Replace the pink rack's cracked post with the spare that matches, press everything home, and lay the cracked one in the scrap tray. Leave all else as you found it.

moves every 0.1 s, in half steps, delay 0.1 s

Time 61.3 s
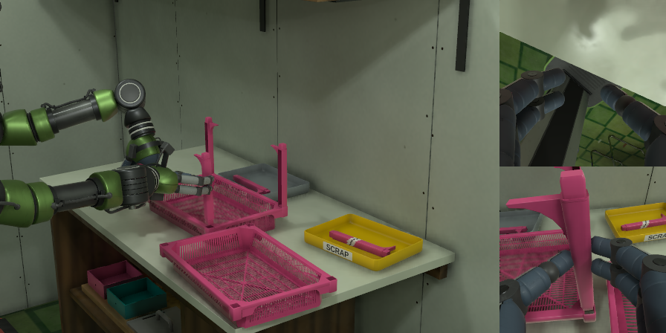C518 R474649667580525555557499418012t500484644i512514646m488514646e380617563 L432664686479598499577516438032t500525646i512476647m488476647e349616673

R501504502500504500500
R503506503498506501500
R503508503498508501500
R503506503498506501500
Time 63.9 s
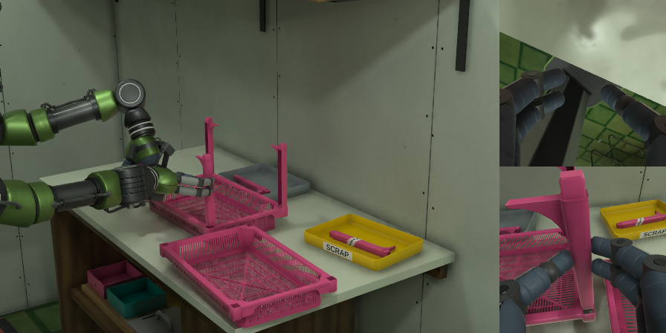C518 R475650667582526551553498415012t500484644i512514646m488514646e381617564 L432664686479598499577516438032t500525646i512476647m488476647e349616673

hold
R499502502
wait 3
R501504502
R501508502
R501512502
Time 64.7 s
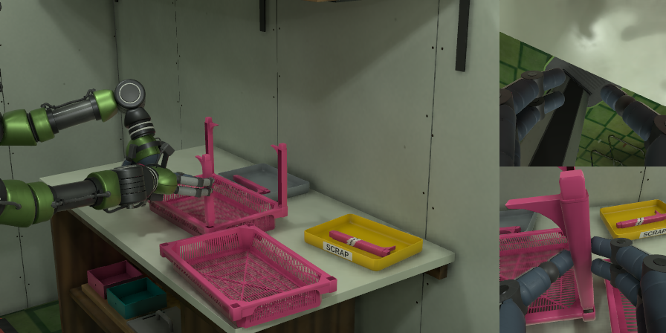C518 R474651667582526551553498415012t500484644i512514646m488514646e380617563 L432664686479598499577516438032t500525646i512476647m488476647e349616673

R501512502
R501510502
hold
hold
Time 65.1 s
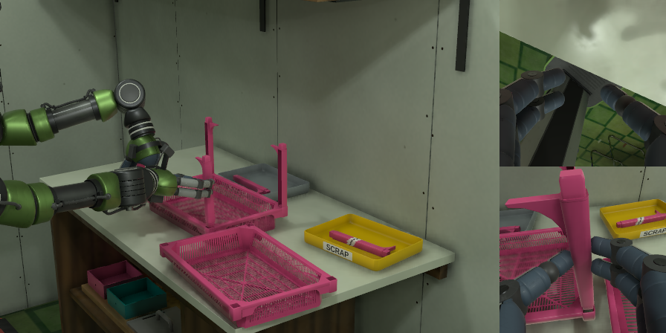C518 R474651667582526551553498415012t500484644i512514646m488514646e381617564 L432664686479598499577516438032t500525646i512476647m488476647e349616673

hold
R501502502
R501494502
hold
hold
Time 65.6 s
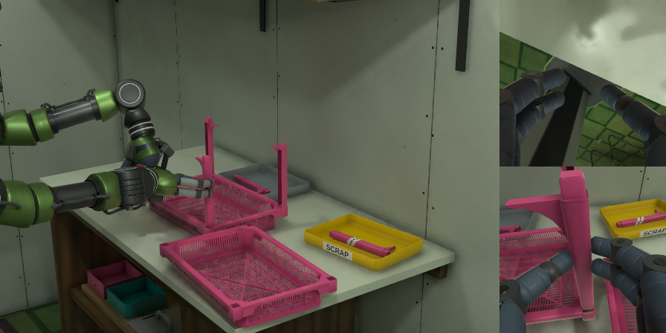C518 R474651667582526551553498415012t500484644i512514646m488514646e380617564 L432664686479598499577516438032t500525646i512476647m488476647e349616673

hold
hold
hold
R501504502
R502508501
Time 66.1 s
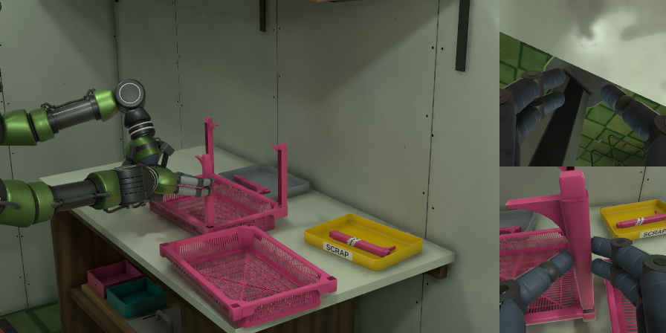C518 R474651667582526551553498415012t500484644i512514646m488514646e380617563 L432664686479598499577516438032t500525646i512476647m488476647e349616673

R504512501
R503512503
hold
R501508502
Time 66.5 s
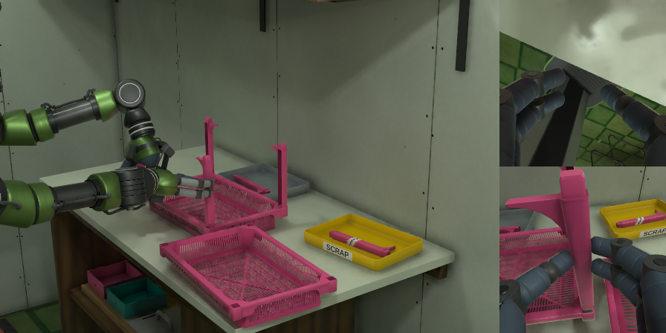C518 R475651667582526551553499415012t500484644i512514646m488514646e381617564 L432664686479598499577516438032t500525646i512476647m488476647e349616673

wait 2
R501500502
R501494502
hold
R501494502
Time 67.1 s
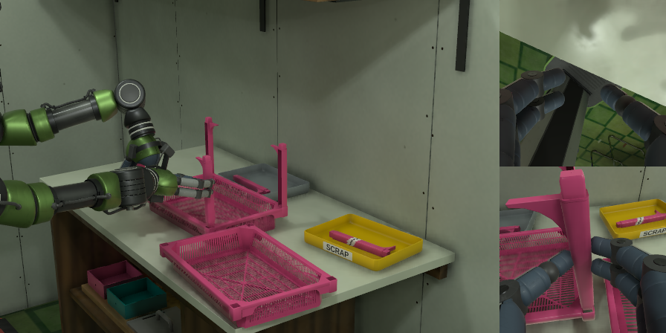C518 R475651667582526551553499415013t500484644i512514646m488514646e381617564 L432664686479598499577516438032t500525646i512476647m488476647e349616673

hold
hold
hold
hold
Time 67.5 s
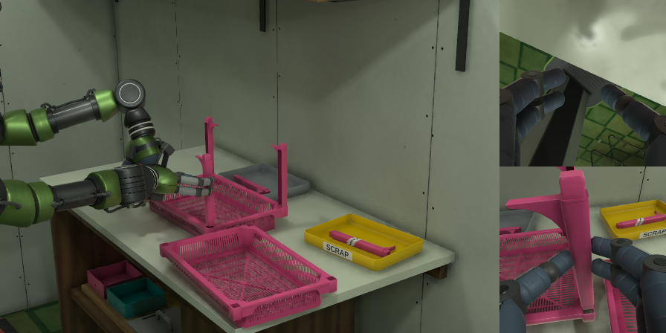C518 R475650667582526551553498415013t500484644i512514646m488514646e380617563 L432664686479598499577516438032t500525646i512476647m488476647e349616673

R502502501499498502500
R500504500499496504500
hold
hold
hold
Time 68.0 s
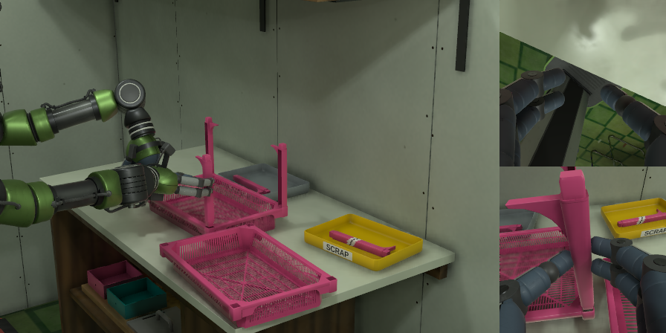C518 R474650667581528552554499416013t500484644i512514646m488514646e380617563 L432664686479598499577516438032t500525646i512476647m488476647e349616673

hold
R501504502
R501508502
R501510502
R501512502
hold
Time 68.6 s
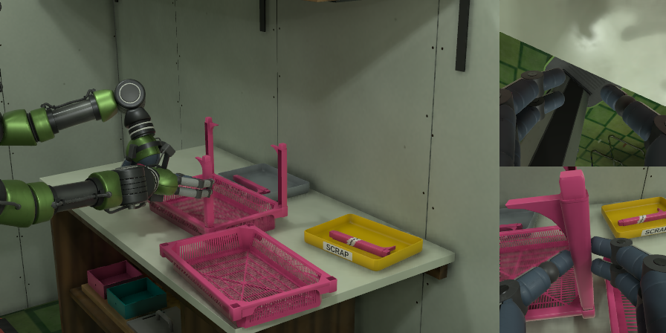C518 R474651667581528552555499416013t500484644i512514646m488514646e380617564 L432664686479598499577516438032t500525646i512476647m488476647e349616673

hold
hold
hold
R501506502
R503512503
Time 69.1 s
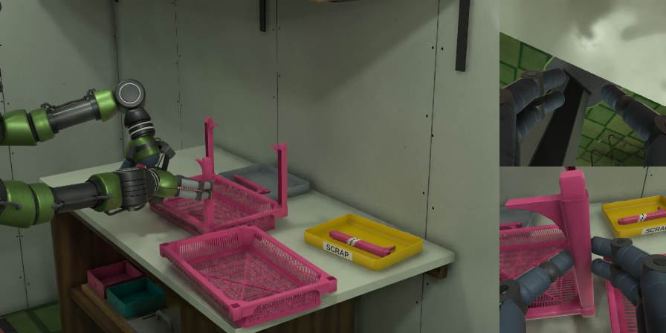C518 R474652667581528552555499416013t500484644i512514646m488514646e380617564 L432664686479598499577516438032t500525646i512476647m488476647e349616673

R503516503
R501516502
hold
R501504502
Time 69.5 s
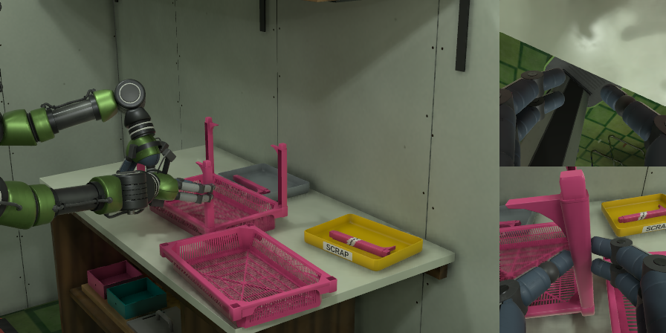C518 R474654667581528552554499416012t500484644i512514646m488514646e381617564 L432664686479598499577516438032t500525646i512476647m488476647e349616673

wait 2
Rt500507498i500494498m500494498
Rt500501500i500499500m500499500
Rt500499500i500502500m500502500
Rt500497500i500503500m500503500
Rt500496500i500504500m500504500
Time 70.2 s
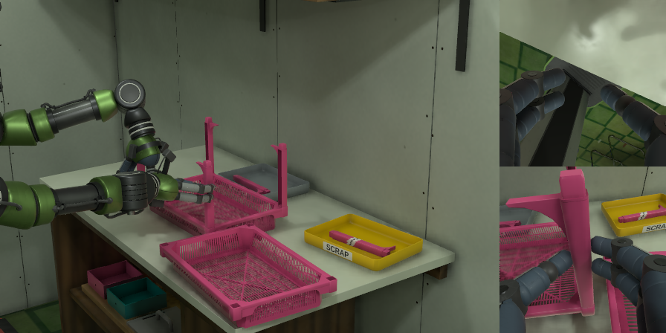C518 R474654667581528552555499416016t500482645i512515646m488515647e381617564 L432664686479598499577516438032t500525646i512476647m488476647e349616673

Rt500493500i500507500m500508500
Rt500495500
hold
Rt500499501i500503501
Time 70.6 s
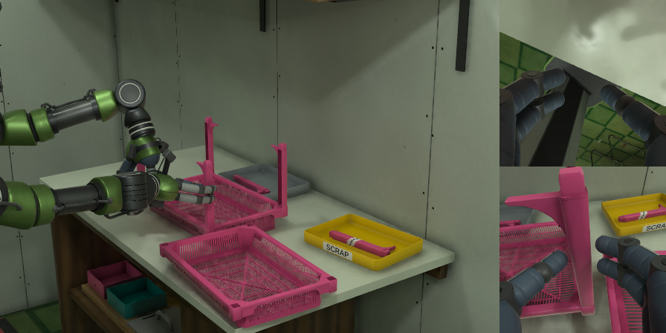C518 R474654667581528552555499416029t500476645i512522646m488523647e381617564 L432664686479598499577516438032t500525646i512476647m488476647e349616673

hold
R492498498
R478494490
R466488474499500502500 L505502497501502498500
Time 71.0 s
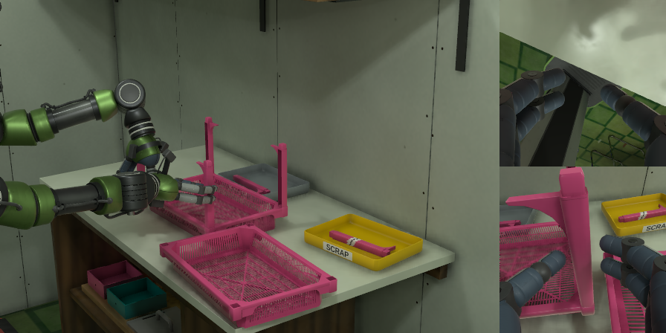C518 R474654666581528552555499416031t500475646i512524647m488524647e380617563 L432664686479598499577516438032t500525646i512476647m488476647e349616673

R459486455496500505500t500499500 L513504485504506493500
R479490436493502510500 L526506468508510486500
R517500418488502520500 L540508447512516479500
R552512405482504526500 L550508433515522471500
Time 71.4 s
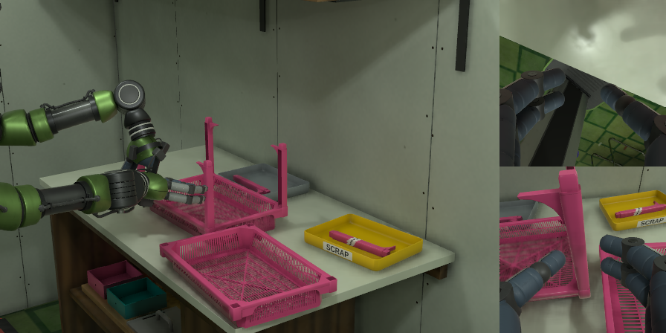C518 R469652657579533551554499416032t500475646i512524647m488524647e373616557 L435664681485599503575514435032t500525646i512476647m488476647e347616674

R575520397479504531500 L557510423516524467500
R582524392478504533500 L561510417516526465500
R585522391478506535500 L563512416519526464500
R585522391478506535500 L563512416519528464500
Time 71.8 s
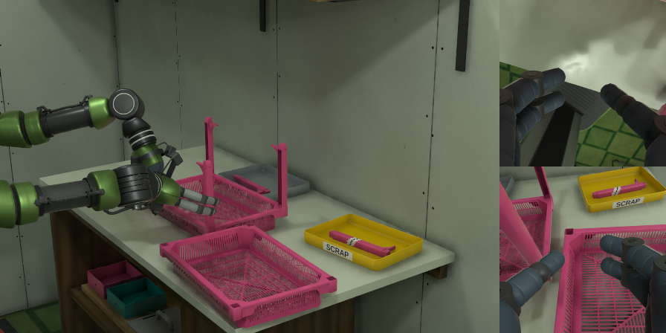C518 R481655640573551545553499415032t500475646i512524647m488524647e374616563 L445666669503599514567508426032t500525646i512476647m488476647e346616677

R584522393476506535500 L563512416519528462500
R584524393476504535500 L561510417517526463500
R584522393476504533500 L557510423516524465500
R584522393478504533500 L548508435513520470500
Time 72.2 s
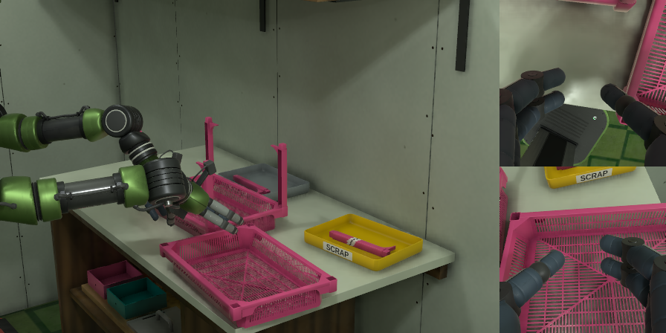C518 R492659625564567538552499414032t500475646i512524647m488524647e385617569 L454667657523595522558505419032t500525646i512476647m488476647e348616680

R586522394478504533500 L537508450510516478500
R586522394478506535500 L524506467506512485500
R586520394476506535500
R583520397476504533500
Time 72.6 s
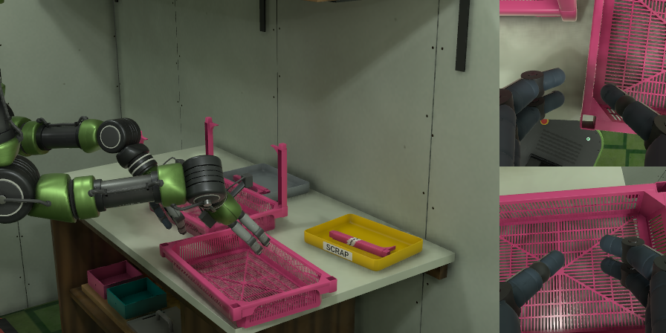C518 R506663608551581528550498414032t500475646i512524647m488524647e403616570 L460668649536590525551503414032t500525646i512476647m488476647e350617681

R577518403479504531500
R565516419482504526500
R551512438486502521500
R532508461490502514500
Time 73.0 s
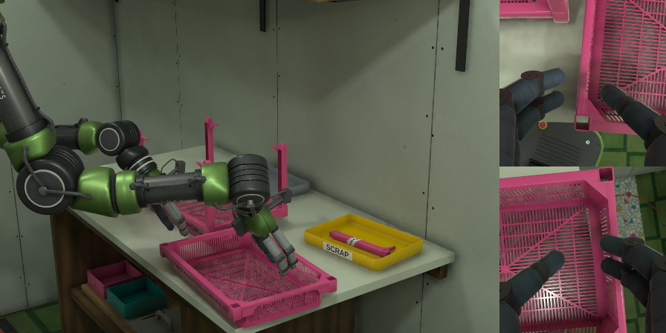C518 R517666592537591518549497413032t500475646i512524647m488524647e421611569 L460668649537590525550503414032t500525646i512476647m488476647e350617681

R518504480
hold
hold
L501500502
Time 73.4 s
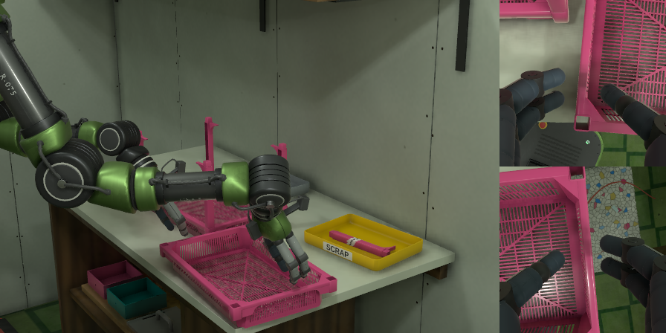C518 R520667588533593514549496413032t500475646i512524647m488524647e424609568 L460668649537590525550503414032t500525646i512476647m488476647e350617681

hold
R501504502 L503504503
R506518502 L509516505
R512534503 L517532507
R517550507 L524546511
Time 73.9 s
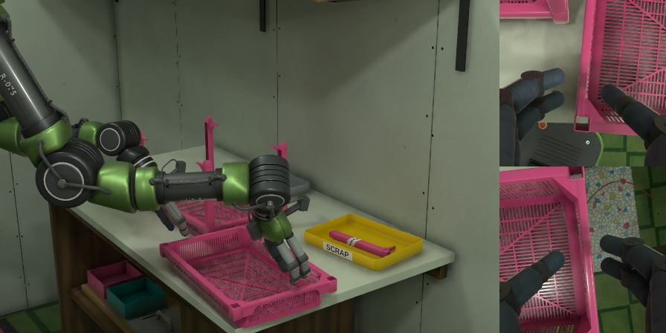C518 R520668588533593514548496413032t500475646i512524647m488524647e425609568 L461669649537590525550503414032t500525646i512476647m488476647e351617680

R522558510 L525554513
R521560512 L526556511
R517556513 L526554511
R512546516 L523546507
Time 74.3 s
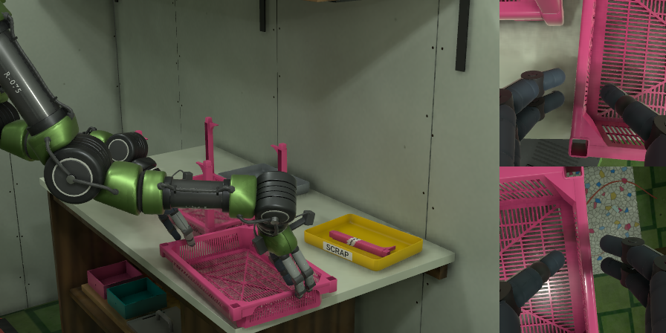C518 R524678590533593514549496413032t500475646i512524647m488524647e430606569 L465678651537590525551503414032t500525646i512476647m488476647e354617679

R508538517 L519538505
R505524512 L514524502
R502514507
hold
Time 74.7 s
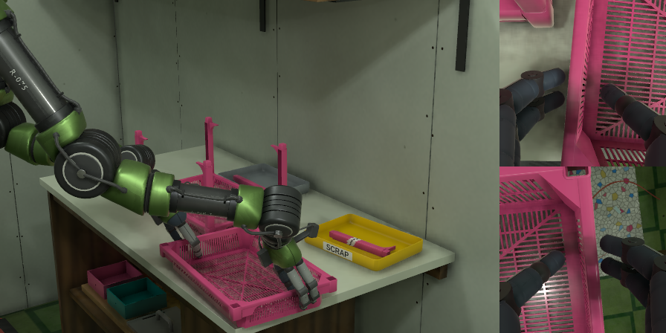C518 R525683591533593514548496413032t500475646i512524647m488524647e433605569 L468683651537590525551503414032t500525646i512476647m488476647e357617678

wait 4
L499500502
hold
hold
Rt500505500i500495500m500496500 Lt500495500i500506500m500505500
Rt500506500i500494500m500495500 Lt500494500m500506500
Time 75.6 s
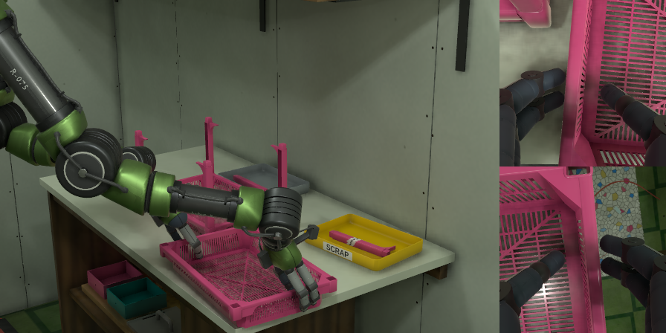C518 R525683591533593514548496413031t500475646i512523647m488523647e433605569 L468683651537590525550503414030t500524646i512477647m488477647e357617678

Ri500494500m500495500 Lt500494500i500507500
Rt500506500i500494500m500495500 Lt500494500i500507500m500506500
Rt500506500i500494500m500495500 Lt500494500i500507500m500506500
Rt500506500i500494500m500495500 Lt500494500i500507500m500506500
